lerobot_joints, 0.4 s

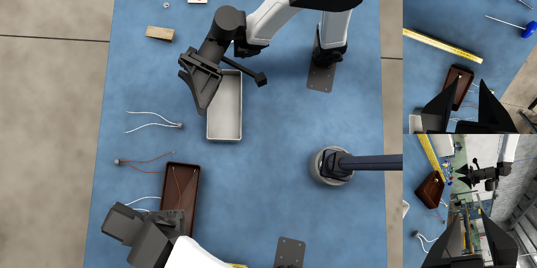R joints 16 17 146 -80 30 95, 348 -42 164, 24 97 7, -5 -6 100, 45. L joints 12 8 95 76 94 -62, 358 290 129, 4 7 -100, 96 28 6, 45. Camera 309 151 915, 4 -18 -98, -98 -22 0
{"right_j1.pos": 15.9, "right_j2.pos": 16.6, "right_j3.pos": 145.7, "right_j4.pos": -80.3, "right_j5.pos": 30.3, "right_j6.pos": 94.9, "right_grip.pos": 60, "left_j1.pos": 11.8, "left_j2.pos": 8.0, "left_j3.pos": 94.9, "left_j4.pos": 75.7, "left_j5.pos": 94.1, "left_j6.pos": -61.7, "left_grip.pos": 60}

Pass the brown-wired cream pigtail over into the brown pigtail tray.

{"right_j1.pos": 15.9, "right_j2.pos": 16.6, "right_j3.pos": 145.7, "right_j4.pos": -80.3, "right_j5.pos": 30.3, "right_j6.pos": 94.9, "right_grip.pos": 60, "left_j1.pos": 10.6, "left_j2.pos": 7.4, "left_j3.pos": 94.6, "left_j4.pos": 76.0, "left_j5.pos": 93.6, "left_j6.pos": -61.8, "left_grip.pos": 60}
